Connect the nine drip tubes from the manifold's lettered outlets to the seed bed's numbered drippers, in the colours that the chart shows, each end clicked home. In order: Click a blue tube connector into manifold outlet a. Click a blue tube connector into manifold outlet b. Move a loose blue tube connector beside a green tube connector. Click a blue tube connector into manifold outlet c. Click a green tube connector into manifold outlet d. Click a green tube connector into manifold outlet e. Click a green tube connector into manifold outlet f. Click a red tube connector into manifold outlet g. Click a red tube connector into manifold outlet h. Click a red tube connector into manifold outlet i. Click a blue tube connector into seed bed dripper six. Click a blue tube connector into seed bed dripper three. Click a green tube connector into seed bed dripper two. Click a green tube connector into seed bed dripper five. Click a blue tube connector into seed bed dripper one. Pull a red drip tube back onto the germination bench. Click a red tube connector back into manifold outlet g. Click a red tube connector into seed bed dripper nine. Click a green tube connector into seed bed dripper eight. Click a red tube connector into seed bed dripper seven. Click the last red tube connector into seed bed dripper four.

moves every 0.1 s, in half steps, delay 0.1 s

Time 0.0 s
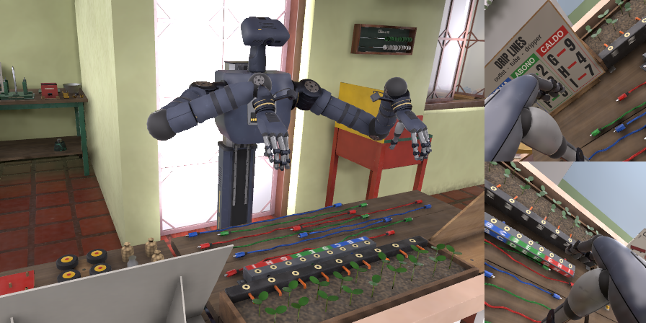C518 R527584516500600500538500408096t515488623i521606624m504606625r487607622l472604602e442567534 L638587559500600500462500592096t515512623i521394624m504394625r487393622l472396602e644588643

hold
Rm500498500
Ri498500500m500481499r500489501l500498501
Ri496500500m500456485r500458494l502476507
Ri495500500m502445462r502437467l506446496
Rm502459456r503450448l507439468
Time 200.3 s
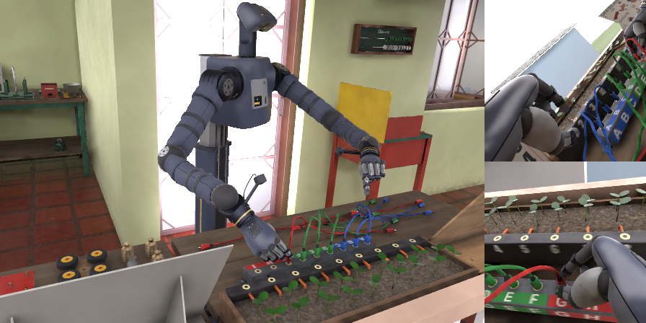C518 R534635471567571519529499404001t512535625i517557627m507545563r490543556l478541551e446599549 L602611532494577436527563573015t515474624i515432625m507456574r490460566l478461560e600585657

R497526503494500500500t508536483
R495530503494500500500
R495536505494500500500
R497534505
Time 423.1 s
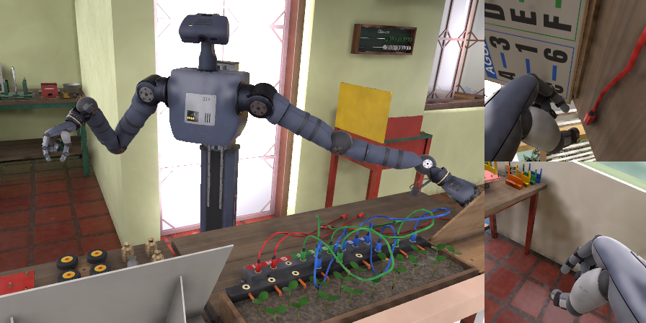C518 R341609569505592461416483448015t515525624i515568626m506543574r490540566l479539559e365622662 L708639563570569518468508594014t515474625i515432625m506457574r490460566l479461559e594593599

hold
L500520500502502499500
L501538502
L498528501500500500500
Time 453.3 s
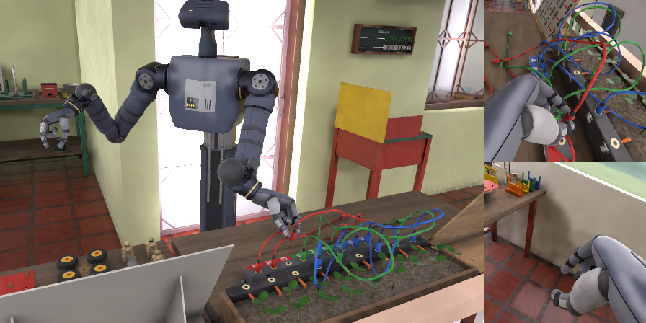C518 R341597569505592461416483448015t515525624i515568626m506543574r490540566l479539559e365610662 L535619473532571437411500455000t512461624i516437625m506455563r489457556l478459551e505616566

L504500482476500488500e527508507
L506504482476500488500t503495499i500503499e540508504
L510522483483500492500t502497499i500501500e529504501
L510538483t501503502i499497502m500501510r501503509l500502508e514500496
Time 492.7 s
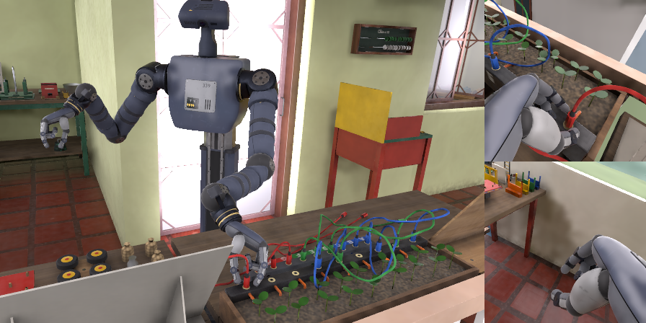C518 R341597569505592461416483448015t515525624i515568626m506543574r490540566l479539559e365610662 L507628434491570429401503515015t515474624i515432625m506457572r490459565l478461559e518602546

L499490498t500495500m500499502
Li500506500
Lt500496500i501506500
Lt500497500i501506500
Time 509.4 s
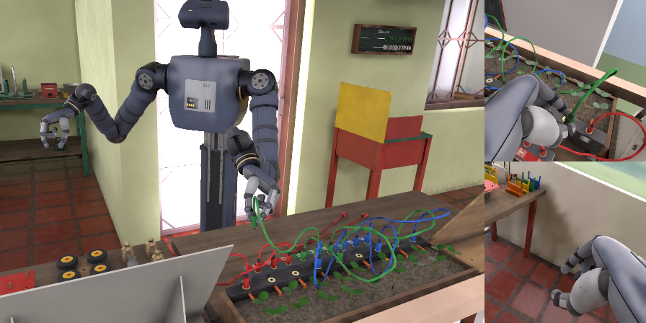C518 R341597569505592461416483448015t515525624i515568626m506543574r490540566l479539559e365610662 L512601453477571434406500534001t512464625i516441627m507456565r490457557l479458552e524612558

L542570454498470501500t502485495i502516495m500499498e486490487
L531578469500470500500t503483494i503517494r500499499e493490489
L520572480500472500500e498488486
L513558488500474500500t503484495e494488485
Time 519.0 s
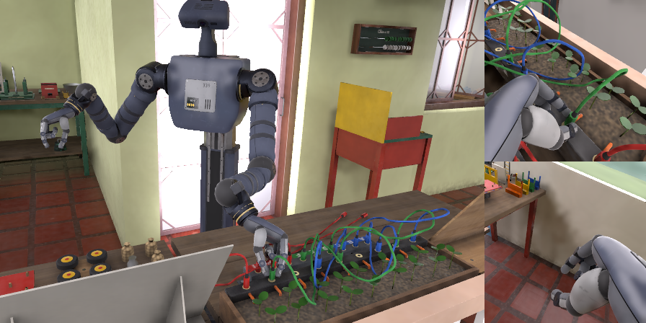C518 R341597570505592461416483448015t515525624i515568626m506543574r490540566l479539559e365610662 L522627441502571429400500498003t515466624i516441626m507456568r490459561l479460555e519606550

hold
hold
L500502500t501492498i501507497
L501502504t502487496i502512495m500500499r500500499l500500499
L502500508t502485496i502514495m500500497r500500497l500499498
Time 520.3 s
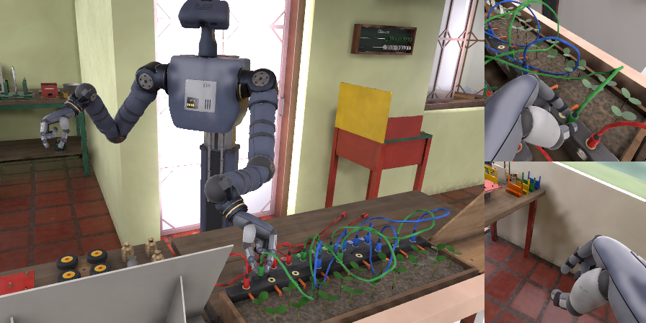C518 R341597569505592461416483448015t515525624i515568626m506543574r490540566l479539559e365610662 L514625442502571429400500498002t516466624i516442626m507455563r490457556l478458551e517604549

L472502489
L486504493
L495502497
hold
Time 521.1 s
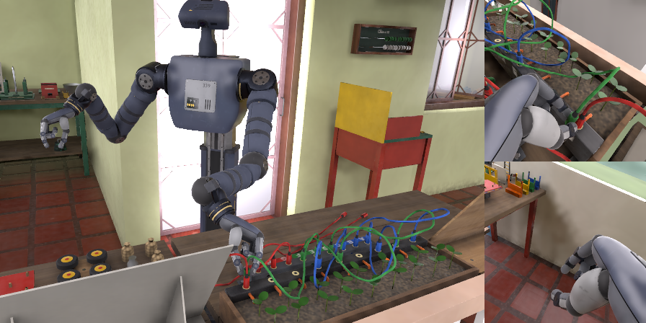C518 R341597569505592461416483448015t515525624i515568626m506543574r490540566l479539559e365610662 L507626439502571429400500498002t515466624i517442626m507455563r490457556l478458551e512601546

hold
hold
L499502498
L501504496
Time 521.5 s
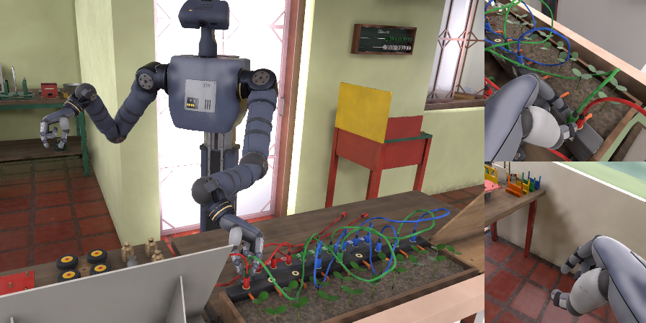C518 R341597569505592461416483448015t515525624i515568626m506543574r490540566l479539559e365610662 L507626439502571429400500498002t515466624i517442626m507455563r490457556l478458551e512601546

hold
hold
hold
L499500498
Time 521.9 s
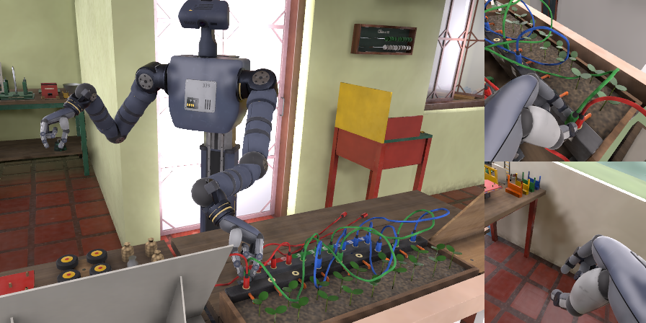C518 R341597569505592461416483448015t515525624i515568626m506543574r490540566l479539559e365610662 L507626439502571429400500498002t515466624i517442626m507455563r490457556l478458551e512601546

L501500496t501493498i500508497
L500500494t501494498i500507497
L500500494t501495499i500506498m500501501r500500501l501501500
Lm500501502r500500502l501501501
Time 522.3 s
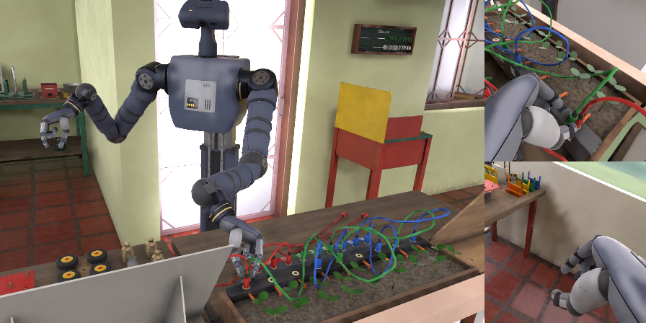C518 R341597570505592461416483448015t515525624i515568626m506543574r490540566l479539559e365610662 L507626438502571429400500498003t515466624i516442625m507455563r490457556l478458551e512600545

hold
Li501506498
hold
hold
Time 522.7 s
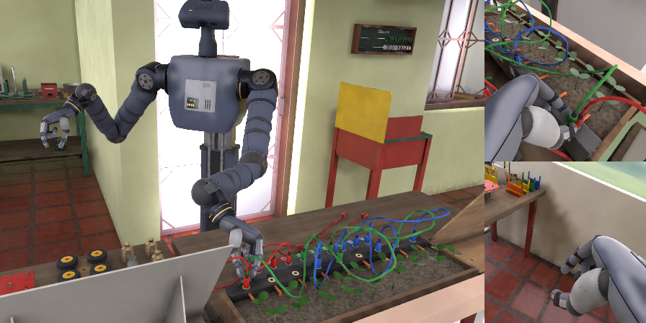C518 R341597570505592461416483448015t515525624i515568626m506543574r490540566l479539559e365610662 L507626438502571429400500498002t515466624i516442625m507456564r490457558l478459552e512600545

Lt502495499i501505499m500500502r500501501l500501501
Lt501496499i500504499r500501502
Lt501497499i500503499m500500503l500501502
L501502496r500501502
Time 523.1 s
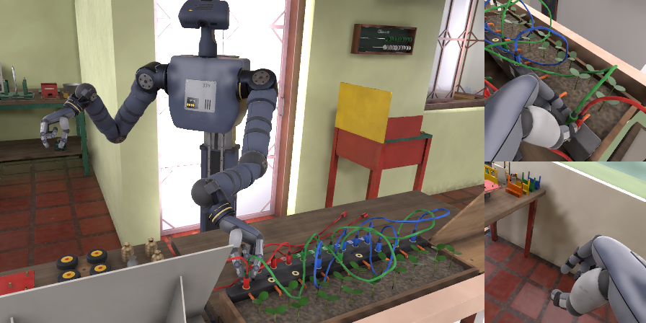C518 R341597570505592461416483448015t515525624i515568626m506543574r490540566l479539559e365610662 L507626438502571429400500498003t515466624i516442626m507456566r490458559l478460553e512600545

Lt501498499i500503499m499500503r500501502l501500502
L499500498r500501502l501500502
Li500502500m500500502r500500502
Lt501498500
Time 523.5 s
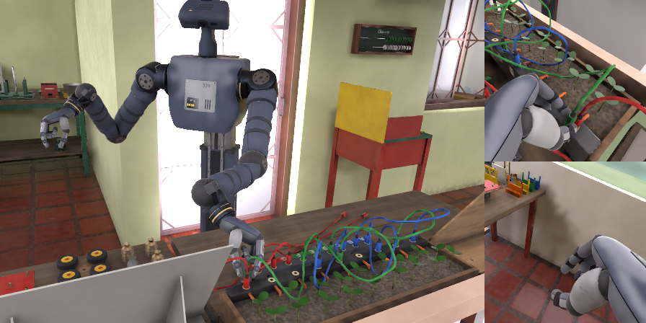C518 R341597570505592461416483448015t515525624i515568626m506543574r490540566l479539559e365610662 L507626438502571429400500498003t515467624i516441626m506456569r490459562l479460556e512600545

Lm500500501l500500501
Lr500500501
Lm500500501
hold
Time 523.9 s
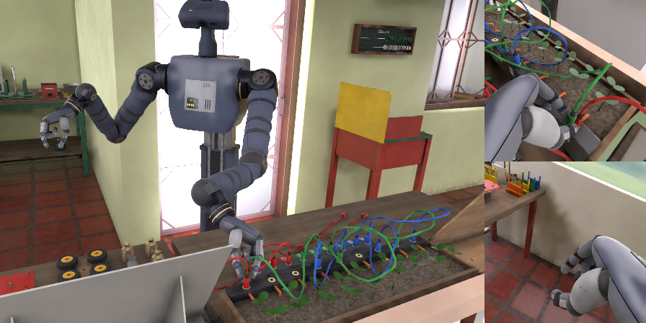C518 R341597570505592461416483448015t515525624i515568626m506543574r490540566l479539559e365610662 L507626438502571429400500498003t515467624i516441626m506456570r490459563l479460557e511600545

hold
hold
hold
hold
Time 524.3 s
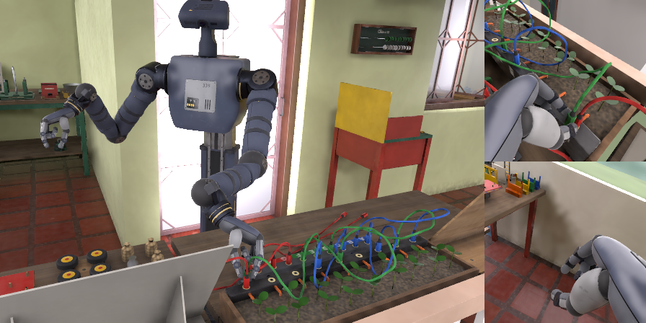C518 R341597570505592461416483448015t515525624i515568626m506543574r490540566l479539559e365610662 L507626438502571429400500498003t516467624i516441626m507456571r490459563l479460557e511600545

L501500498t500494499i501507498
Lt501490497i502511496m500500498r500500499l500500499
Lt502486495i503515494m500500497r500500497l500500498
L499502498t502486495m500500497
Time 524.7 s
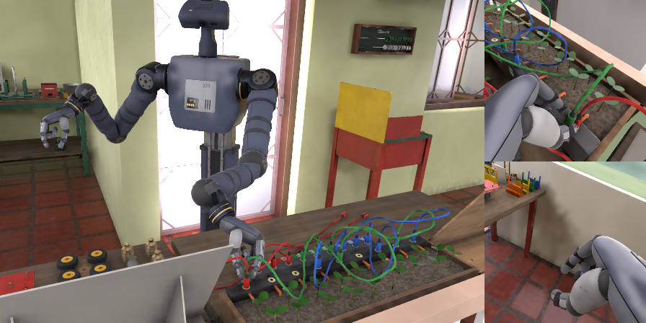C518 R341597570505592461416483448015t515525624i515568626m506543574r490540566l479539559e365610662 L507626437502571429400500498002t515466624i516442626m507456570r490459563l479460556e511600545

Lt502485495i502515495m500500497r499500497l501499498
Lm500500497r499500497l501499498
Lm500500497l500499498
L500500500m500500497r500499497l500500498
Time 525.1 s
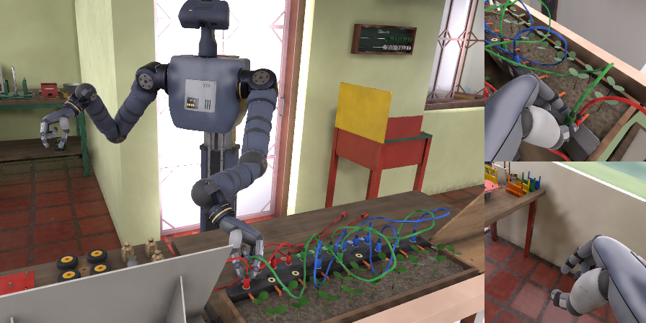C518 R341597570505592461416483448015t515525624i515568626m506543574r490540566l479539559e365610662 L507626437502571429400500498002t515466624i516442626m507456566r490459559l479459554e511599545

L499500504
L503500510m500499498l500499498
L507496513
L509492512r500499499
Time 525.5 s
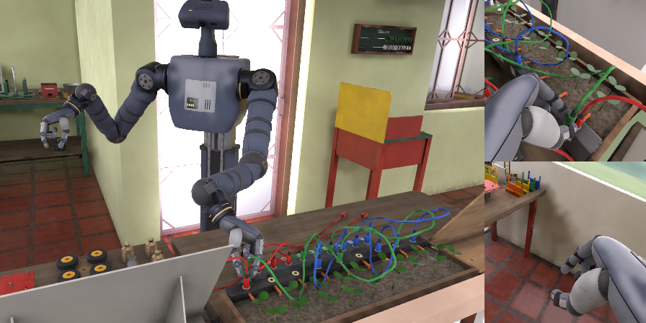C518 R341597569505592461416483448015t515525624i515568626m506543574r490540566l479539559e365610662 L507626439502571429400500498002t515466624i516443626m507455563r490458556l478458551e512600545

hold
L503500503
hold
L500500500
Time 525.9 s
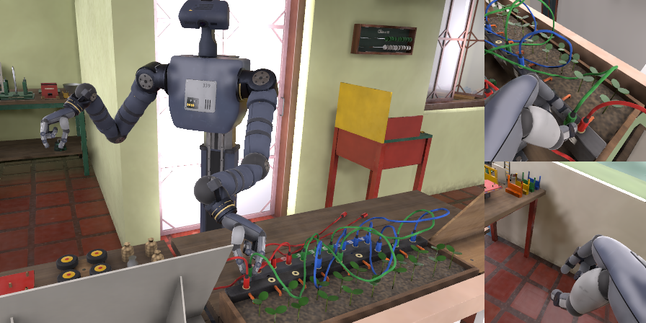C518 R341597569505592461416483448015t515525624i515568626m506543574r490540566l479539559e365610662 L508625440502571429400500498002t515466624i516443626m507455563r490458556l478458551e513602547

hold
hold
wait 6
L507496502496500501500
L518492504492500500500
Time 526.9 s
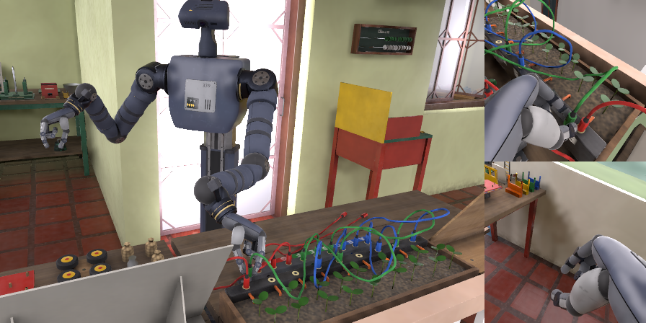C518 R341597569505592461416483448015t515525624i515568626m506543574r490540566l479539559e365610662 L508625440502571429400500498002t515466624i516442626m507455563r490458556l478458551e513602547

L533492506490500501500
L543496507490500501500
L545500507487500499500
L541504506487500499500
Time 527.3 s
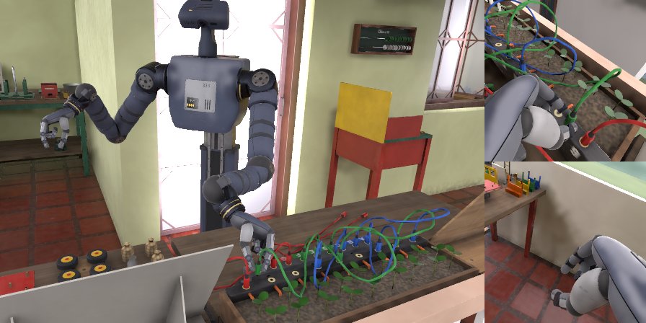C518 R341597569505592461416483448015t515525624i515568626m506543574r490540566l479539559e365610662 L515624441502566425400500498002t515466624i516443626m507455563r490458556l478458551e519605550

L531508506489500499500
L519508503492500500500
L509504502
L502502501
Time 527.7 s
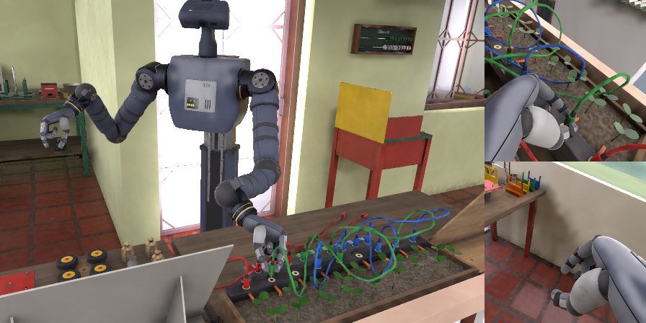C518 R341597569505592461416483448015t515525624i515568626m506543574r490540566l479539559e365610662 L522625442502560420400500498002t515466624i516443626m507455563r490457556l478458551e524609554

hold
hold
hold
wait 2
L500504500
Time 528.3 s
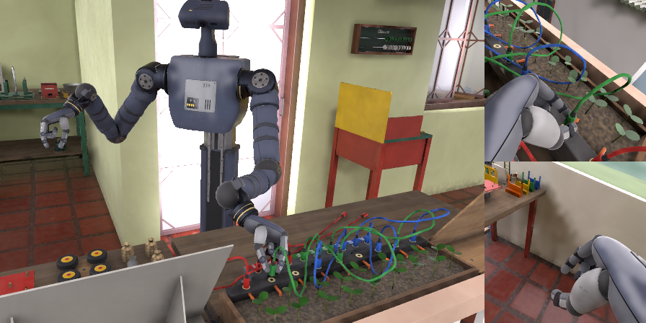C518 R341597569505592461416483448015t515525624i515568626m506543574r490540566l479539559e365610662 L522625442502559419400500498002t515466624i516443626m507455563r490458556l478458551e524609554

L500506500502500499500
L500508500
L498510501
L498512501
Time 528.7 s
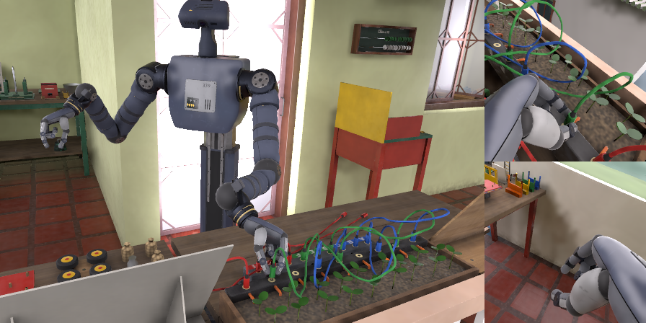C518 R341597569505592461416483448015t515525624i515568626m506543574r490540566l479539559e365610662 L522627442502560420400500498002t515466624i516442626m507455563r490458556l478458551e524609554

L500512500501500498500
L500510500
hold
hold
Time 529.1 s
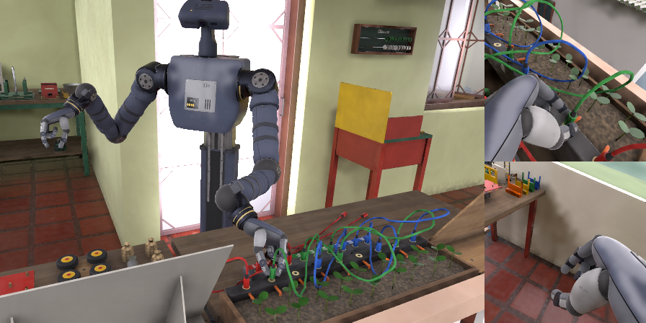C518 R341597570505592461416483448015t515525624i515568626m506543574r490540566l479539559e365610662 L522627442503560420400501498002t516466624i516443626m507455563r490458556l478458551e524609554

L498510501504500499500t501479492i504521491
L496512501506500498500t501477491i504523490
L496516501512500497500
L498518499515500496500
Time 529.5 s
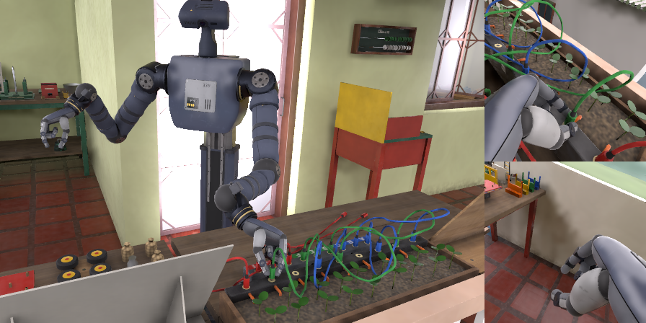C518 R341597570505592461416483448015t515525624i515568626m506543574r490540566l479539559e365610662 L522628442503562421400502498002t516465624i517443626m507455563r490458556l478458551e523609554

L499520498515500496500r500499500
L500524500513500494500
hold
hold
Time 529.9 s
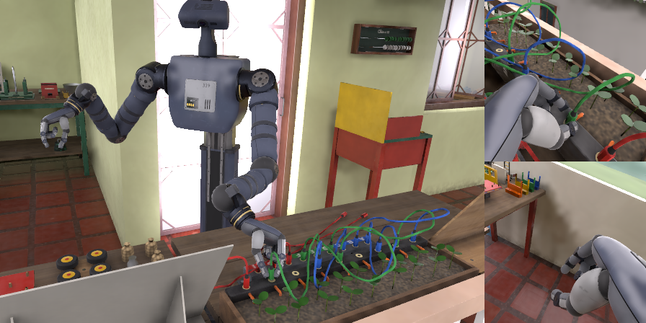C518 R341597570505592461416483448015t515525624i515568626m506543574r490540566l479539559e365610662 L521629442506567426400506498001t517465624i519442626m507455563r490457556l478458551e522607551

L502522499506500500500
hold
hold
hold
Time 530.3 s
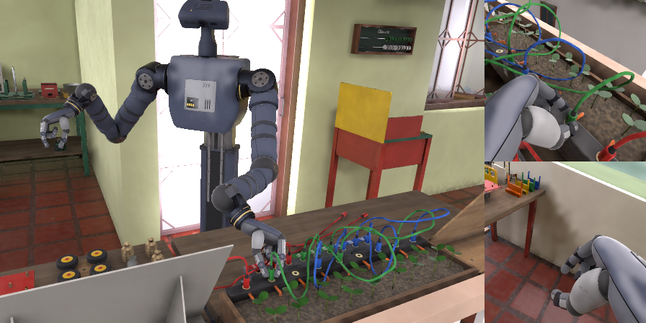C518 R341597570505592461416483448015t515525624i515568626m506543574r490540566l479539559e365610662 L521629442506568427400507498001t517465624i519442626m507455563r490457556l478458551e522607551

hold
L502522501
L504522501t501477491i502524489
hold
hold
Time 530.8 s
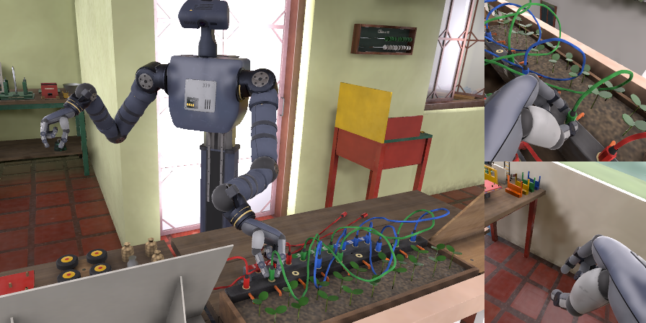C518 R341597570505592461416483448015t515525624i515568626m506543574r490540566l479539559e365610662 L521629442506568427400507498001t518465624i516443626m507455563r490457556l478458551e522607551

L501516502
hold
hold
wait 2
L501518502503500497500t500473488i506528486
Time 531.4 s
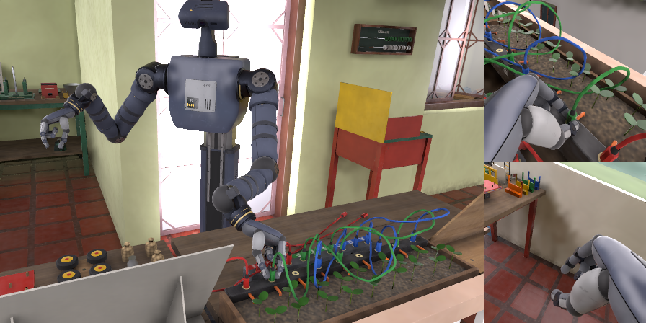C518 R341597570505592461416483448015t515525624i515568626m506543574r490540566l479539559e365610662 L522630442506568427400507498001t519465624i516443626m507455563r490457556l478458551e522607551

L499522502t500470487i506530485
L499526502503498497500t500470486i506530484
L499530502503498495500i506531484
Lt500470486
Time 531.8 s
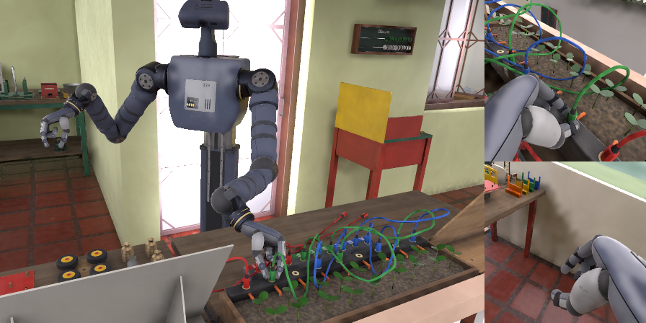C518 R341597570505592461416483448015t515525624i515568626m506543574r490540566l479539559e365610662 L521630442508568427400509497001t520464624i516443626m507455563r490457556l478458551e521607551

L501528502
hold
hold
L502516499506500507500
L502506499505500511500e511500501
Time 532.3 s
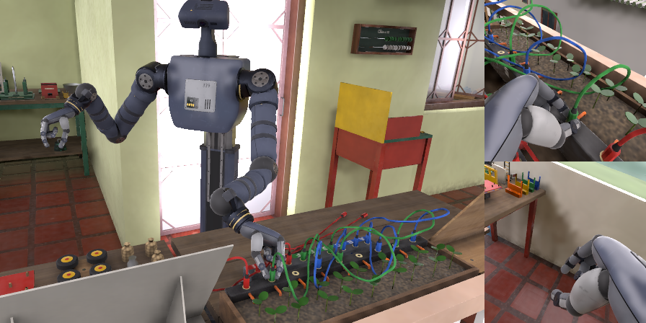C518 R341597570505592461416483448015t515525624i515568626m506543574r490540566l479539559e365610662 L521630443509567427401511497000t521464624i517442626m507455563r490457556l478458551e521607551

L502502499496500509500t497478491i504523489m500500502r500501502l500501501
L502500501489502507500t496492497i501508496m500501503r500501504l501502505
Lt495508500i499491499m499501509r500504507l501503506
L501500502t495510501i499490500m499501506r500502507l501502506
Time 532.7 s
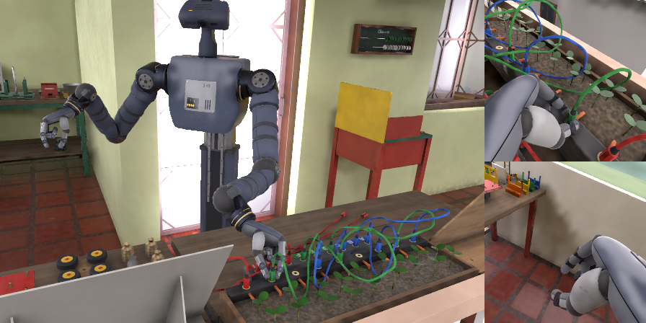C518 R341597569505592461416483448015t515525624i515568626m506543574r490540566l479539559e365610662 L521630442504566425400504498001t519465624i516442625m507455564r490458558l478459552e523608552

Lt496511500i499489500m500500503r500501505
Li500495501m500500502r500499503
Lt498505500i500499500m500500502r500500502l500500502
hold
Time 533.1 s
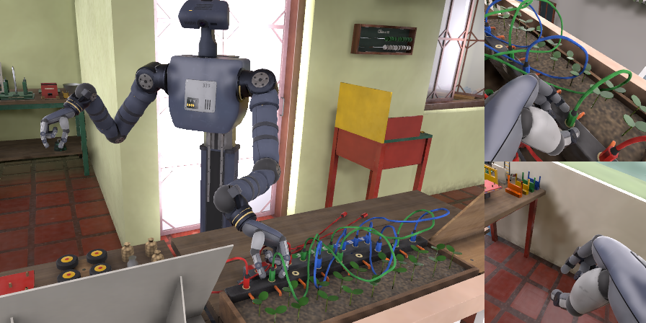C518 R341597570505592461416483448015t515525624i515568626m506543574r490540566l479539559e365610662 L521629443504565424400504498016t515475624i515431625m506456571r490460565l479461558e524608553

Lm500500502
hold
Lt498501501m500500502
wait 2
L502502506t498501500
L499500513501502502500t498500500l501499500
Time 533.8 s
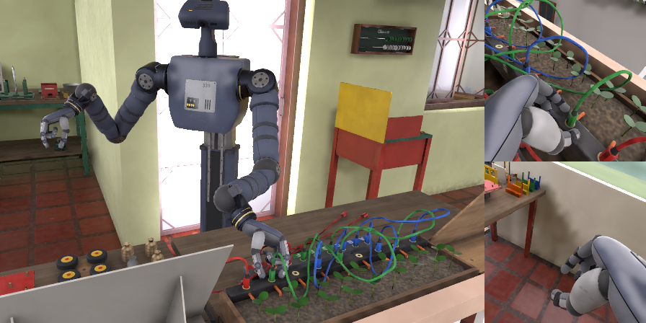C518 R341597570505592461416483448015t515525624i515568626m506543574r490540566l479539559e365610662 L521629443504565424400504498017t515475625i515432625m506456574r490460566l479461560e524608553

L497496519502506501500
L492492525502506499500
L479488516502506499500t501499500
L468488504502506501500l500500499
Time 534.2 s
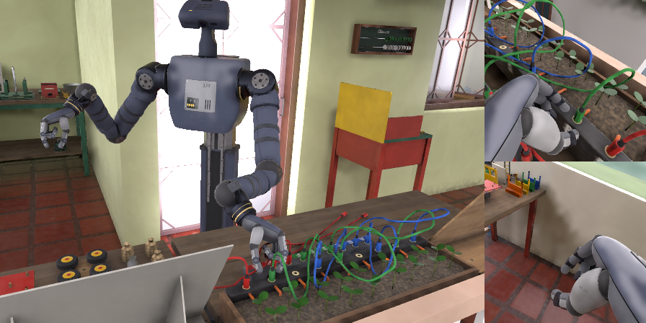C518 R341597569505592461416483448015t515525624i515568626m506543574r490540566l479539559e365610662 L520628447501566425400503502017t513475625i515432625m506456574r490460566l479460560e526611556

L464490489502506501500
L465494478502506501500
L471498470504506501500
L475498467504506501500l500501500
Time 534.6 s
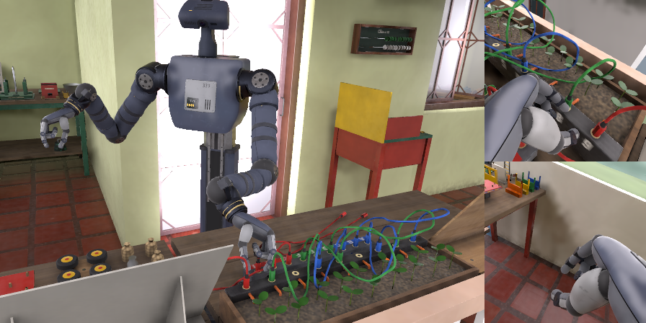C518 R341597569505592461416483448015t515525624i515568626m506543574r490540566l479539559e365610662 L512627444497568427400502506016t514475625i515432625m506456574r490460566l479460559e522609554

L479500468502506501500
L484502469502506501500l500500501
L489502474502506501500
L494500479502506501500
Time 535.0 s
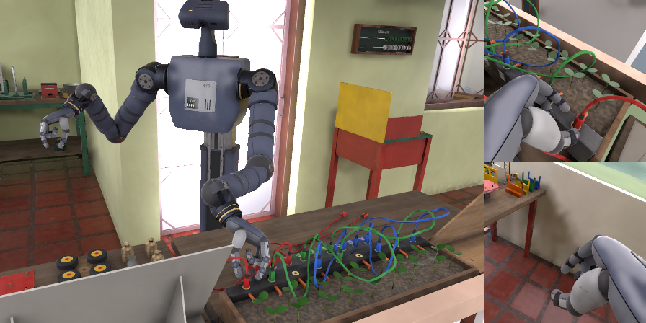C518 R341597569505592461416483448015t515525624i515568626m506543574r490540566l479539559e365610662 L508627437493570429401501511016t514475625i515432625m506456574r490460566l479461560e517604549

L498500484502506501500
L499502488
L500502494500502500500
L499498498500502500500
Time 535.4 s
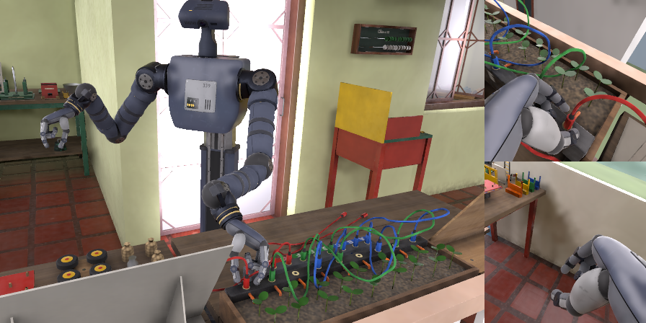C518 R341597569505592461416483448015t515525624i515568626m506543574r490540566l479539559e365610662 L507627434490571430401500514016t514475625i515432625m506456574r490460566l479461560e516602546

hold
L500500500
hold
Lt501495500i500503500
Lt501494500i500504500
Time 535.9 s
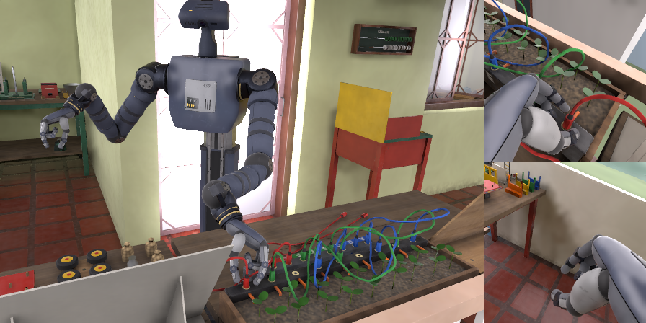C518 R341597569505592461416483448015t515525624i515568626m506543574r490540566l479539559e365610662 L507627434489571430401500515016t514475625i515432625m506456574r490460566l479461560e516602546

Lt501494500i500504500
Lt500495500i500504500
Lt500495500i500504500
Lt499495500i500504500
